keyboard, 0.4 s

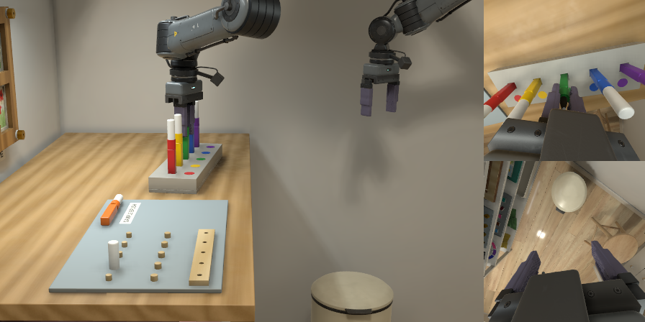R 366 297 1733, 0 100 0, 77 0 64, 94. L -140 328 1596, 0 100 0, 48 1 87, 19. Base. Camera 437, 0 25 97, 100 0 0

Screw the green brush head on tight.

L> e45 x6
